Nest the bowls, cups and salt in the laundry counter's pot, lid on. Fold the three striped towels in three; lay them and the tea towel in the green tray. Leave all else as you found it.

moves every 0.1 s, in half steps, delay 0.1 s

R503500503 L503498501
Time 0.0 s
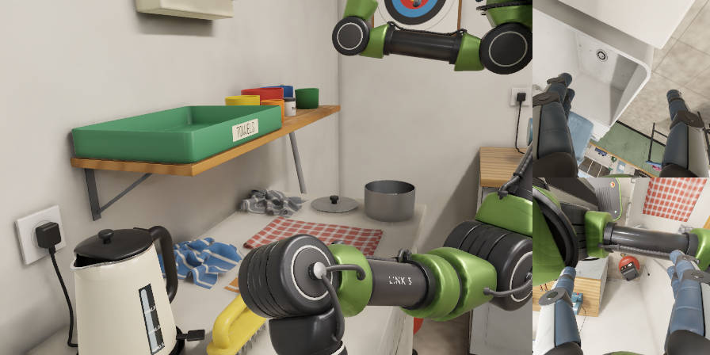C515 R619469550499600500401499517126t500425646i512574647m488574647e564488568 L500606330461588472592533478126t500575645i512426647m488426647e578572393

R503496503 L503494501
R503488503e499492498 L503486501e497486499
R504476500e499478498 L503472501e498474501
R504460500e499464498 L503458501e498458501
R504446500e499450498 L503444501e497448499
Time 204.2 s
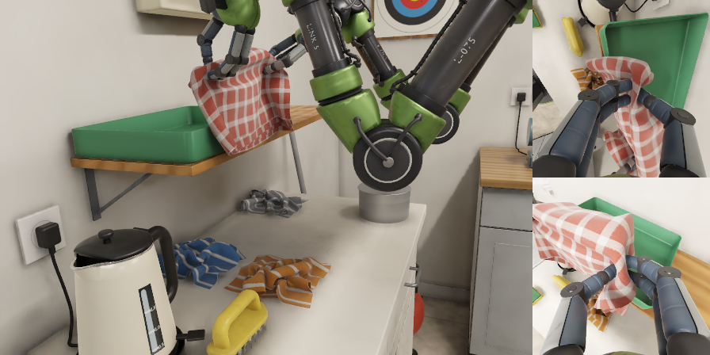C515 R501505498415553493481482597003t500490643i512511645m488509646e598539516 L480506449467593517427464558000t500525643i512507643m488508642e548538423

R434512529501498489500 L434514529503496500500
R437514530501498489500 L437516530502496499500
R438516528501498489500 L440516527502496499500
R443518527500498490500 L443518527499496498500
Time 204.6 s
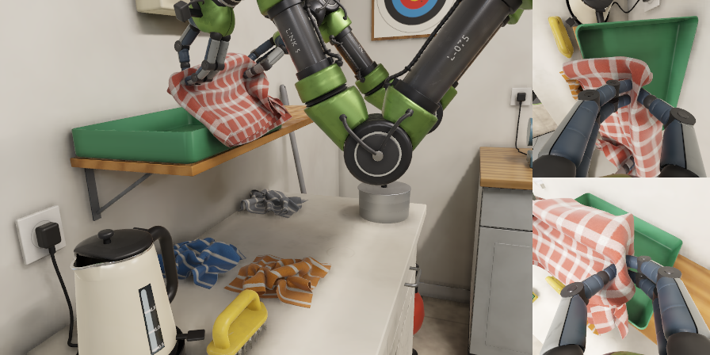C515 R491507502418557492479483596003t500490643i512511645m488509646e592535518 L470508454467593517426464557000t500525643i512507643m488508642e546536425

R446520525500498490500 L447520526498496497500
R450522524500498490500 L451524526499496496500
R455526523500498490500 L455524523498496494500
R459528522500498490500 L459528522498496494500
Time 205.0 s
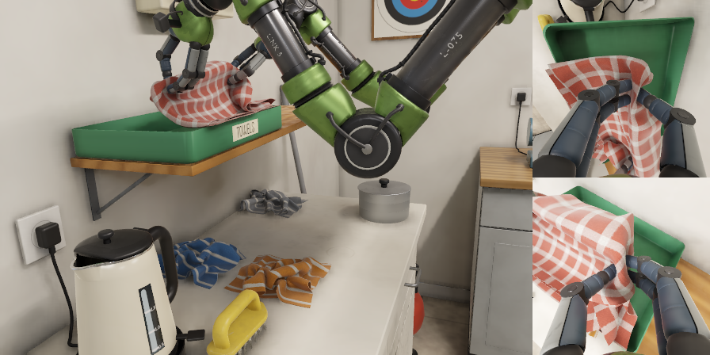C515 R482510506422562491477484596003t500490643i512511645m488509646e586530520 L461512458469594515424466555000t500525643i512507643m488508642e543534427

R460528521500498490500 L460526521497498492500
R463528521500498490500 L462528520497498492500
R463528521501498492500 L462526520497498492500
R465528520501496492500 L465528520497498492500
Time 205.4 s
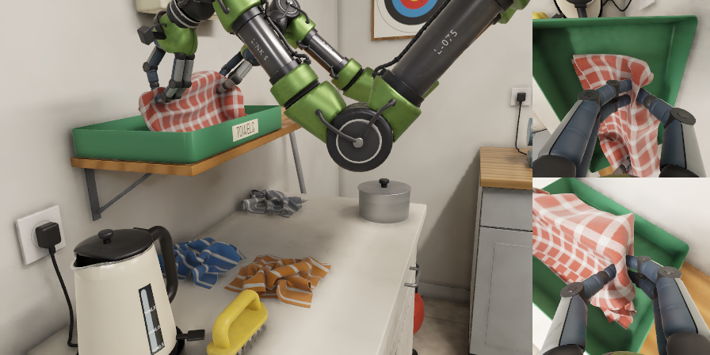C515 R474515510426567490475486596003t500490643i512511645m488509646e581526523 L454517462473595513422470555000t500525643i512507643m488508642e540531429

R466528519500496490500 L466526519497498492500
R468526518499496488500 L468526518497498492500
R470526516499498488500 L470526516497498492500
R472526517500498487500 L472526517497498492500
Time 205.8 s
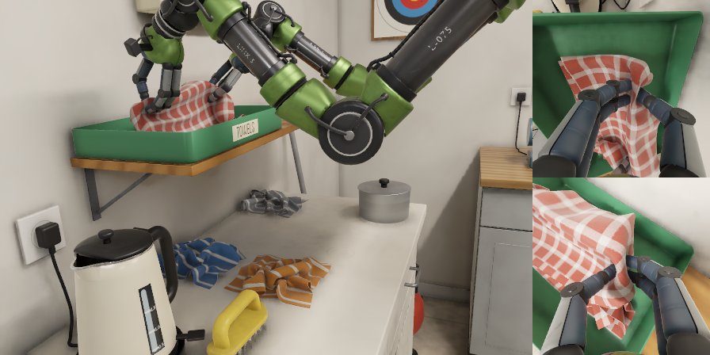C515 R469520513430570489472487595003t500490643i512511645m488508646e578522524 L449521464477597511420475554001t500525643i512507643m488508642e538529431

R474526515500498487500 L476526514497498492500
R477526513499498486500 L478526515497498492500
R479526512499498486500 L480524513497498492500
R480526510500496484500 L481524512495498491500
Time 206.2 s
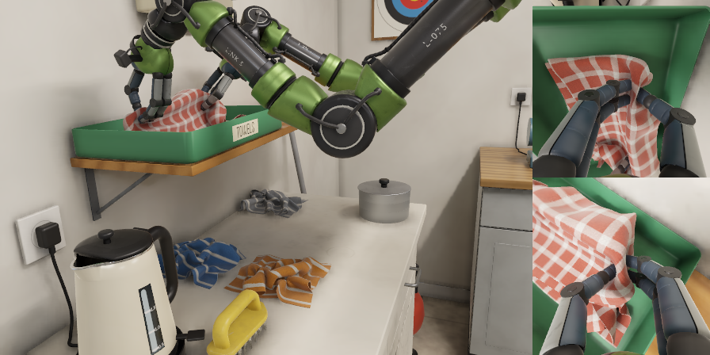C515 R464525515436576488470490595003t500490643i512511645m488508646e572516526 L444526467482598509418480554001t500525643i512507643m488508642e535526433

R481524512500496484500 L483524511497498492500
R485520510500496487500 L485520510497498492500
R491516507500498490500 L489514509
hold
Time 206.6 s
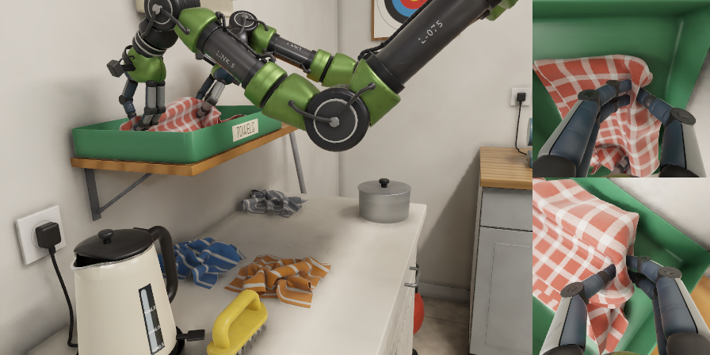C515 R460529517442581486468493594003t500490643i512511645m488508646e568510527 L440530468487599507417485553001t500525643i512507643m488508642e533524434

hold
L503498500
hold
hold
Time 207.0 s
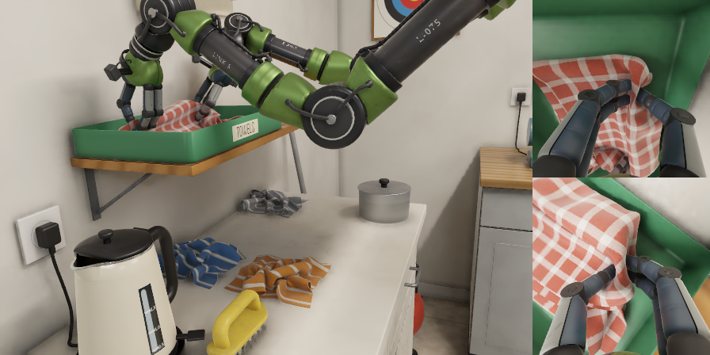C515 R460530517444582486467493594003t500490643i512511645m488508646e568509527 L440531469487599506417486553001t500525643i512507643m488508642e532524434

hold
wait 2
R504498502 L504498502
L505496503
hold
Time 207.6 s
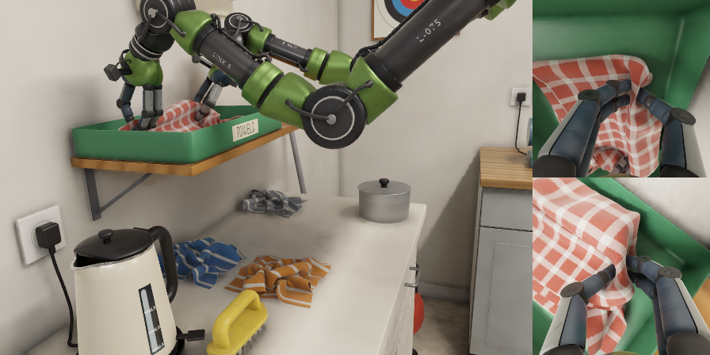C515 R460530517444582486467493594003t500490643i512511645m488508646e568509527 L440531469487599506417486553001t500525643i512507643m488508642e532524434

hold
hold
hold
L503500500499500496500
R506500501502498499500 L504502499497500492500
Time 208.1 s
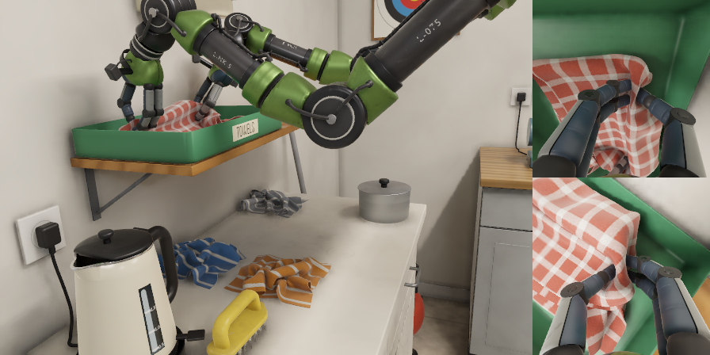C515 R460530517444582486467493594003t500490643i512511645m488508646e568509527 L440531469487599506417486553001t500525643i512507643m488508642e532523434

R506504501503496498500 L504506499494500489500
R506508501506496498500 L506508501492500486500
R506508501506496498500 L504510502492500483500
R506508501506496498500 L506510501491500482500
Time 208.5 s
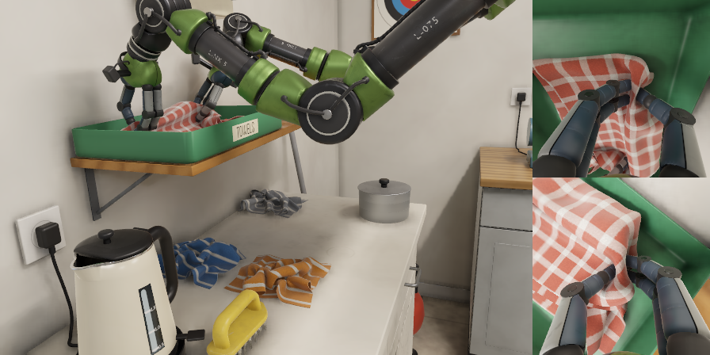C515 R460531517445583487466492594003t500490643i512511645m488509646e567508527 L440532469494600503416494554001t500525643i512507643m488507643e530521435

R506508501 L503508500493500485500
R506508501503498498500 L504508499494500489500
R506508501502498499500 L504508499
R506508501 L504508499
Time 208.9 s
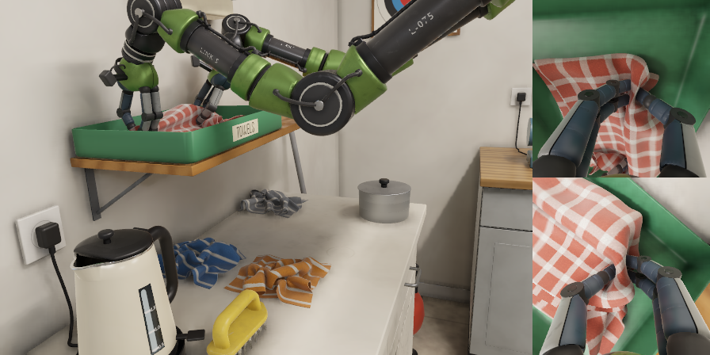C515 R460532517446583488464490593003t500490643i512511645m488509646e567508527 L440533469501600499416501554001t500525643i512507643m488507643e528518436

L504508502
R504504502 L504508502
hold
hold
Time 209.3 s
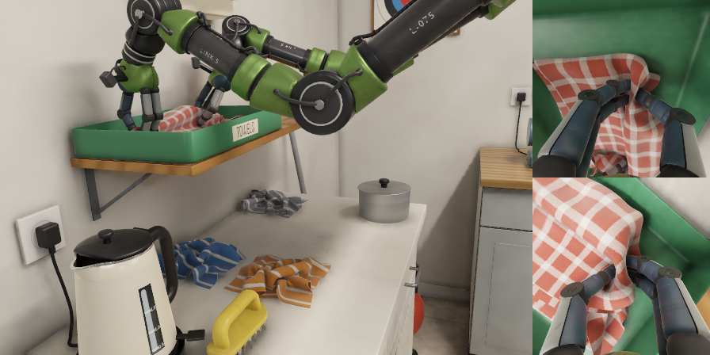C515 R461533517446583488464490593003t500490643i512511645m488508646e567508527 L441534469501600499416501554001t500525643i512507643m488507643e528518436

L503506500
R503500500
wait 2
R501500504t500519490i500485493m500484492 L497504502t500481494i500509494m500508495
R502500509t500498499i500505500m500505500 L489502506t500497500i500485503m500484504
R500500513t500472503i500528502m500529502 L483500508t500516502i500459504m500458505
R500500513t500463502i500531502m500537501 L482498509t500524502i500454503m500453504
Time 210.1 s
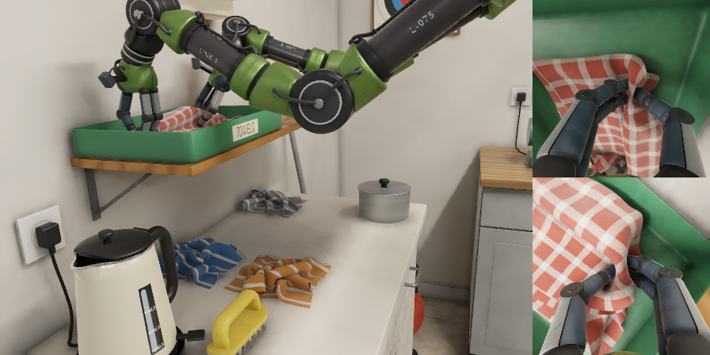C515 R461533518446584488464490593013t500485644i512516646m488514646e567508527 L439534469501600499416502554012t500524643i512495646m488495646e527517437

R500500513t500463501i500532500m500535500 L482496509t500527502i500461501m500461501
R503498510t500480499m500520499 L485492507t500514501i500475499m500475499
R505498509t500493499i500509499m500508499 L489494506t500505500i500488499
R505496506 L492496503
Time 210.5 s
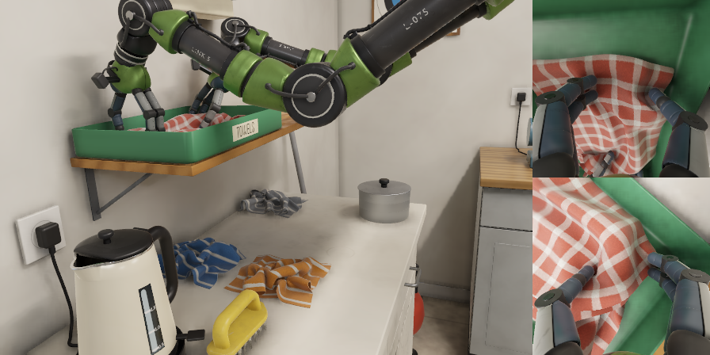C515 R460534520446584488464490593078t500451645i512546646m488547647e567508528 L436534471502600499416502554076t500549646i512455647m488455647e525514437

L495496504
R502498503
hold
hold
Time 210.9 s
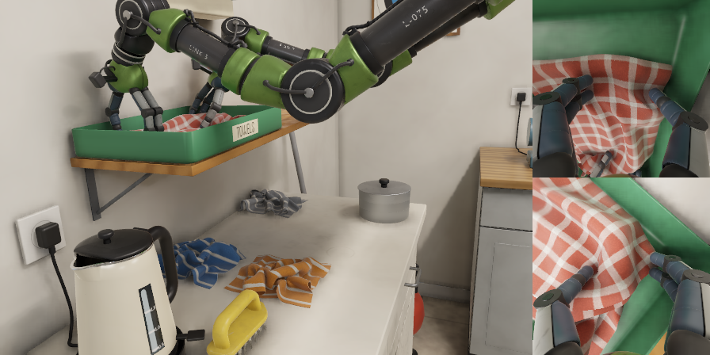C515 R460534521446584488464490593079t500451645i512547647m488547647e567507528 L435534471502600499416502554078t500548645i512453647m488453647e524513438

hold
hold
hold
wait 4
R510490500497500502500 L504490499
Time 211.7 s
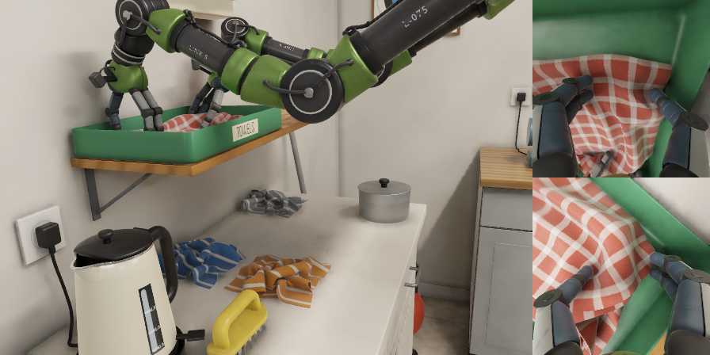C515 R460534521446584488464490593079t500451645i512547647m488547647e567507528 L435534471502600499416502554078t500548645i512453647m488453647e525513438

R516480500494500505500 L507480499
R526468497489502509500 L510466497501500502500
R535460496486506508500 L515458496502502503500
R539460487488516504500 L521456491503504508500
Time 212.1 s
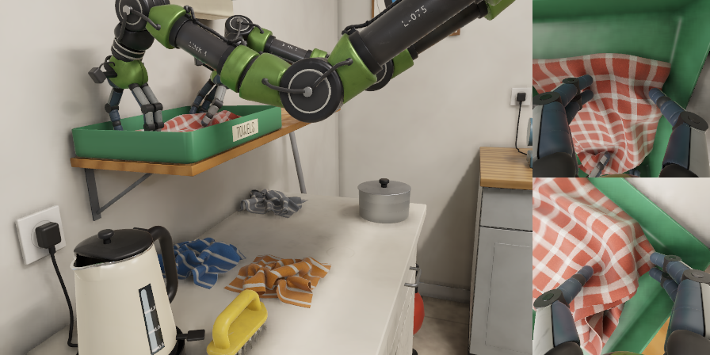C515 R462530520443581485465493593079t500451645i512547647m488547647e569511529 L436530471501600500416501554078t500548645i512453647m488453647e524513438

R539462482490522497500 L527460486503506510500
R536468474494528492500 L529468482504508512500
R535472473497530490500 L531472481506508513500
R533476471499532488500 L531476481506508513500
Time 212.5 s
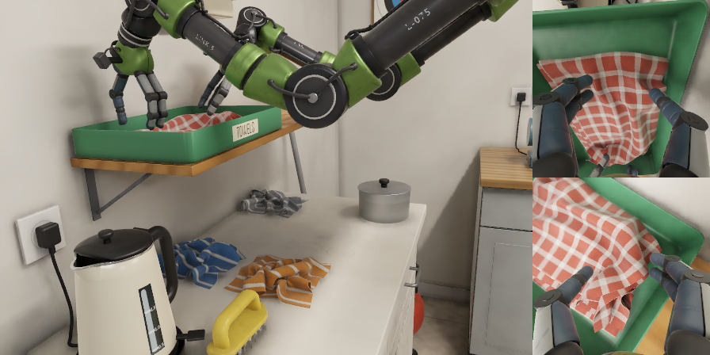C515 R467525518443581488475497597079t500451645i512547647m488547647e572515527 L439525469496600502418496556078t500548645i512453647m488453647e526515436

R533476471500532487500 L529476482506508513500
R532476472497532487500 L530476484506508513500
R533476474497530487500 L530474484506510513500
R533476474497530487500 L532476482506510513500
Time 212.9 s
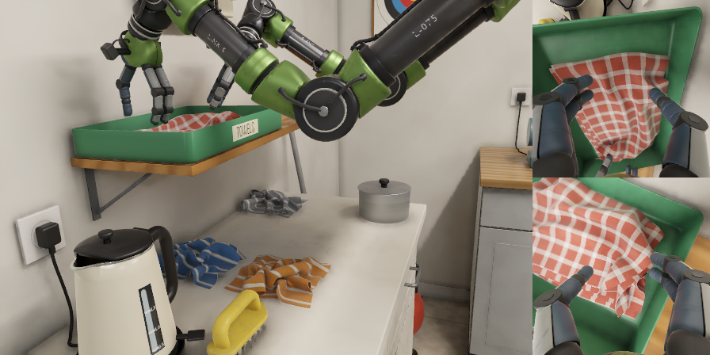C515 R472522513448586497494500600079t500451645i512547647m488547647e574519522 L443521466488599506421487560078t500548645i512453647m488453647e530521433

R533476474500530487500 L532476482506510513500
R532476472500532487500 L532476482506508513500
R530476474500530487500 L530476484506508513500
R525480477499526488500 L527480486504506512500
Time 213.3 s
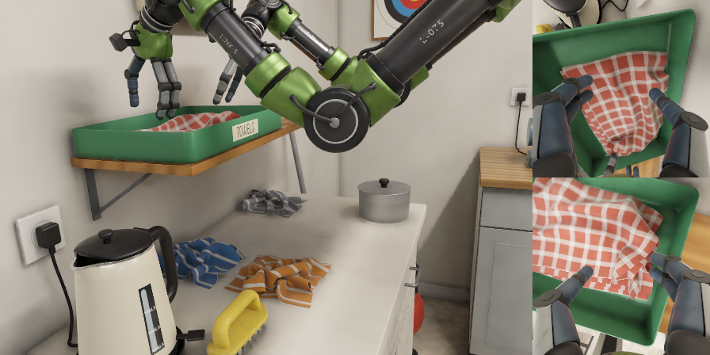C515 R476519509454589504509500600079t500451645i512547647m488547647e574519519 L447518463481598509425480563078t500548645i512453647m488453647e532524431

R522484483498520491500 L521484488503506510500
R515490490499514496500 L515490493
hold
hold
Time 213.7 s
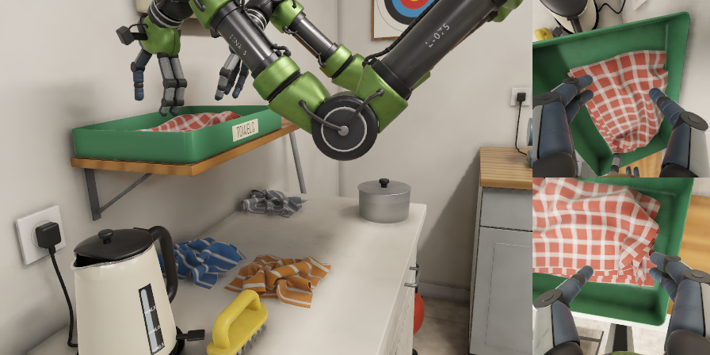C515 R479516506459591509520500598079t500451645i512547647m488547647e574519516 L449516461477597512428475565078t500548645i512453647m488453647e535527429

R504498502
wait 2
R514496502500500503500t500506500i500495500m500495500 L510498510503506500500t500491500i500508500m500508500
R527494502501502507500 L518500516503514500500t500488500i500512500m500511500
R545492503500506513500i500495500m500495500 L528504526506524501500t500488500m500511500
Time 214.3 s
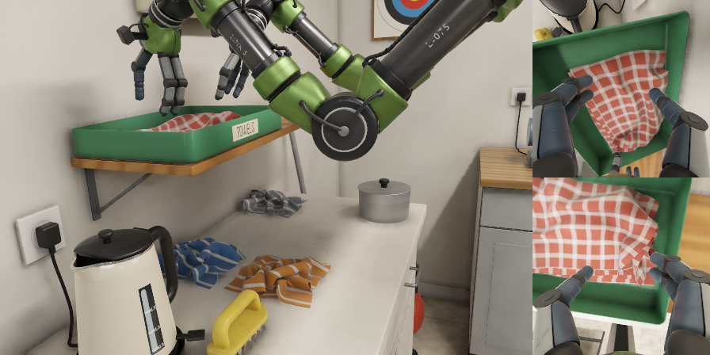C515 R479516506459591509520500598077t500452645i512547647m488547647e574520516 L450516461477597512429475565076t500547645i512454647m488454647e535527429

R559490504500508516500t500506500i500495500m500495500 L536506536506532501500t500488500i500512500m500512500
R567488504501510517500i500495500m500495500 L541508542507538502500t500488500i500512500m500512500
R569488504501510517500t500508500i500494500m500494500 L542508543507542502500t500488500i500512500m500512500
R569488504501510517500t500501500i500498500m500497500 L542508543508542501500t500488500i500513500m500513500
